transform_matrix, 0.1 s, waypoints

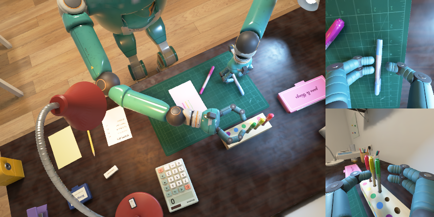R 776 128 871, 58 81 2, 81 -58 -2, 32, tips 0 -25 130, 12 24 131, -12 24 131. L 558 240 753, 0 0 -100, 12 99 0, 22, tips 0 20 129, 12 -19 130, -12 -19 131. Base. Camera 889 -132 1619, -37 5 -93, 41 90 -11
right matrix: 0.003 0.812 0.583 0.776 -0.031 -0.583 0.812 0.128 1.000 -0.021 0.023 0.871; gripper: 0.032; thumb: 0.000 -0.025 0.130; index: 0.012 0.024 0.131; middle: -0.012 0.024 0.131
left matrix: -0.993 0.115 0.000 0.558 0.115 0.993 0.004 0.240 0.000 0.004 -1.000 0.753; gripper: 0.022; thumb: 0.000 0.020 0.129; index: 0.012 -0.019 0.130; middle: -0.012 -0.019 0.131
base: 0.000 0.000 0.000

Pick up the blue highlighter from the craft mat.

right matrix: 0.004 0.814 0.581 0.772 -0.032 -0.580 0.814 0.121 0.999 -0.022 0.024 0.871; gripper: 0.033; middle: -0.012 0.024 0.130
left matrix: -0.994 0.111 -0.001 0.558 0.111 0.994 0.005 0.240 0.002 0.005 -1.000 0.753; index: 0.012 -0.018 0.130; middle: -0.012 -0.019 0.130
base: -0.001 0.000 0.000
